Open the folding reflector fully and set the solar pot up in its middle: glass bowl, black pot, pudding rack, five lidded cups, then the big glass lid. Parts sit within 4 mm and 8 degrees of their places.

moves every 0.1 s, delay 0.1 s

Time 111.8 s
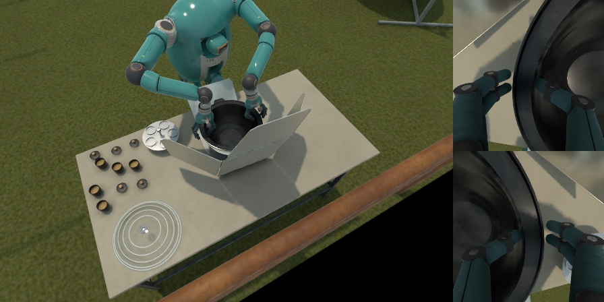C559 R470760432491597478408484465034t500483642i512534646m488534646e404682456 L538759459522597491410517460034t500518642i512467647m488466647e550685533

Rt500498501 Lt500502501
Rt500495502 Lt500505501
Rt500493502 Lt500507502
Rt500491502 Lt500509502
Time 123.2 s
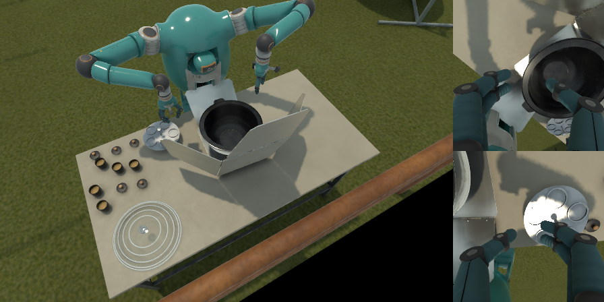C559 R427748449500600500409500459035t500474646i512525646m488525646e354673460 L538716473500600500470500405051t500535646i512467647m488466647e588655530

R462518500
R477511500500501500500
R490505500500501501500
hold
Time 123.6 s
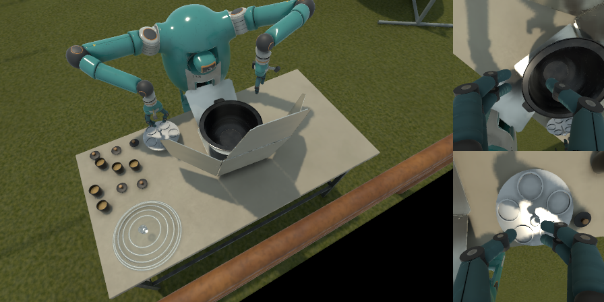C559 R409756449501600500407501462035t500474646i512525646m488525646e342672472 L538716473500600500470500405051t500535646i512467647m488466647e588655530

hold
R500500500
R500502500t500504500i500496500m500496500
R499509500t500505500i500495500m500495500
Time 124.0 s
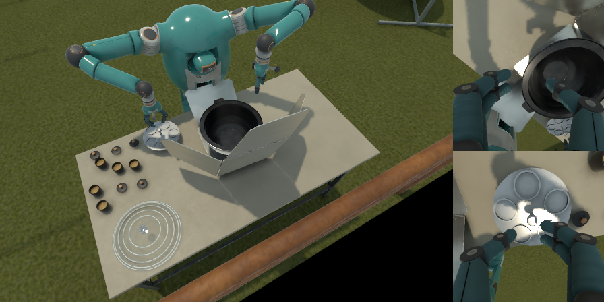C559 R408757449500600500407500463035t500474646i512525646m488525646e342672472 L538716473500600500470500405051t500535646i512467647m488466647e588655530

R499517499t500505500
R499523499t500505500i500495500m500495500
R499526499t500505500i500495500m500495500
R500522500t500505500i500495500m500495500
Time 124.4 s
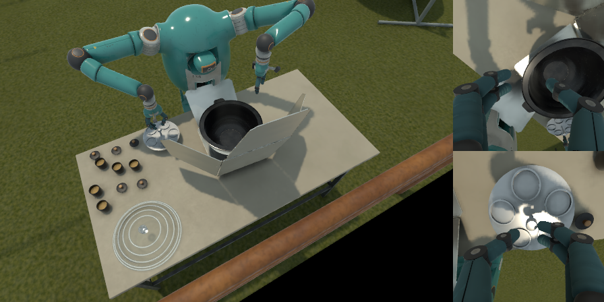C559 R408763449500600500407500463024t500479646i512521646m488521646e343675471 L538716473500600500470500405051t500535646i512467647m488466647e588655530

R500516500t500505500i500495500m500495500
R500508500t500505500i500501500m500501500
Rt500503500i500501500m500501500
Rt500505498i500496499m500496499
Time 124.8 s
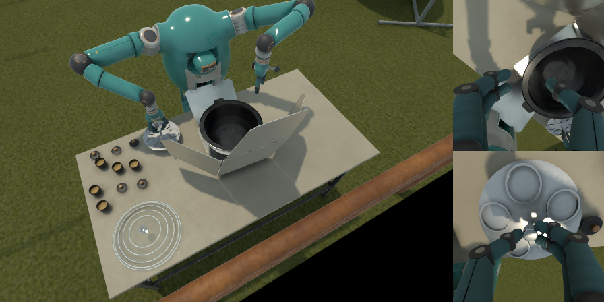C559 R408771449500600500407500463015t500484646i512517647m488516647e344679469 L538716473500600500470500405051t500535646i512467647m488466647e588655530

Rt500510496i500490497m500490497
Rt500514493i500486495m500486495
Rm500488496
Rt500514494m500488496
Rt500514494i500488496
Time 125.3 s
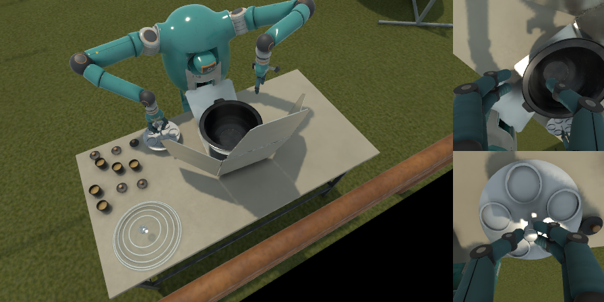C559 R408771449500600500407500463012t500486645i512515646m488515646e344679469 L538716473500600500470500405051t500535646i512467647m488466647e588655530

hold
hold
hold
R501499500
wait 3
R500492500
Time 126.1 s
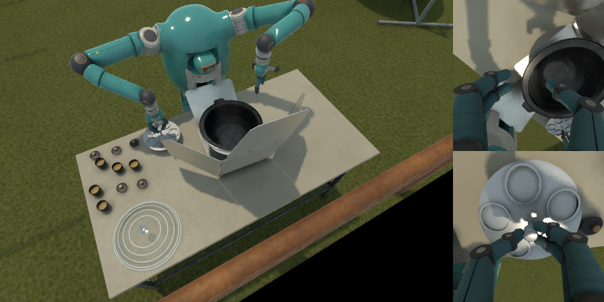C559 R408771449500600500407499463012t500486645i512515646m488515646e344679469 L538716473500600500470500405051t500535646i512467647m488466647e588655530

R502484500
R511473500500499500500
R522463500e509487492
R532457499500498500500
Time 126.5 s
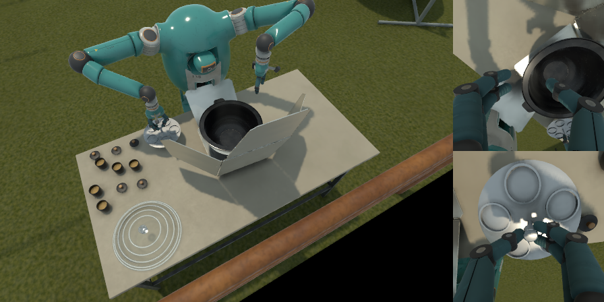C559 R413760449500600500407500462012t500486645i512515646m488515646e345675468 L538716473500600500470500405051t500535646i512467647m488466647e588655530

R539454499500497500500
R542453499501497500500
R543453499501497500500
R543454499500498500500e538486476
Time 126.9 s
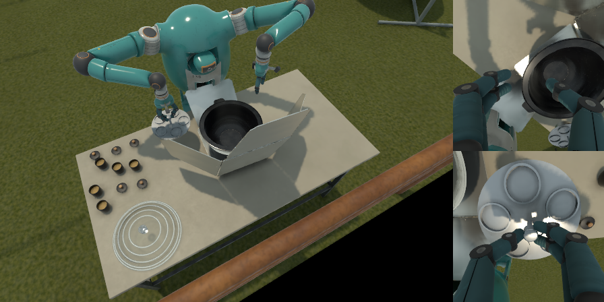C559 R429742448500600500409500459012t500486645i512515646m488515646e354672460 L538716473500600500470500405051t500535646i512467647m488466647e588655530

R544455500500498500500e540484478
R547458500500497500500e545484479
R550463499500496500500e550485481
R555472498500496500500e555488483
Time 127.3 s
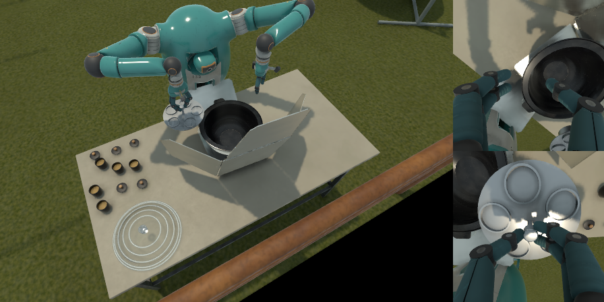C559 R449723448500600500411500455012t500486645i512515646m488515646e371665450 L538716473500600500470500405051t500535646i512467647m488466647e588655530

R558481498500497500500e558491487
R561491499500497500500e560496490
R561500499500496499500e560501494
R559510499500496499500e557507497
